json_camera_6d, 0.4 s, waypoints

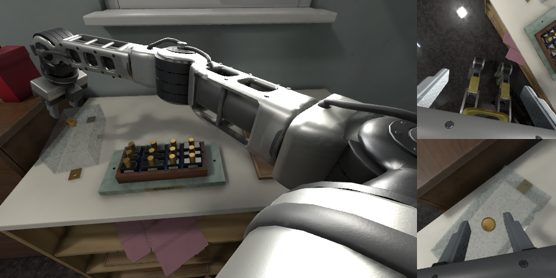R -419 -89 529, -50 50 71, 35 -63 70, 50. L -299 -10 82, 0 74 67, 69 -48 53, 110. Base. Head -46 42. Camera 426, 0 -74 -67
{"right": {"position": [-0.419, -0.089, 0.529], "rotation": [-0.792, -0.596, -0.134, 0.353, -0.626, 0.696], "gripper": 0.050}, "left": {"position": [-0.299, -0.010, 0.082], "rotation": [-0.719, -0.464, 0.517, 0.695, -0.481, 0.535], "gripper": 0.110}, "base": [0.000, 0.000, 0.000], "head": [-0.802, 0.732]}

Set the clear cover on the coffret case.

{"right": {"position": [-0.421, -0.055, 0.558], "rotation": [-0.789, -0.600, -0.129, 0.361, -0.624, 0.694], "gripper": 0.050}, "left": {"position": [-0.299, -0.010, 0.082], "rotation": [-0.719, -0.464, 0.517, 0.695, -0.481, 0.535], "gripper": 0.110}, "base": [0.000, 0.000, 0.000], "head": [-0.800, 0.732]}
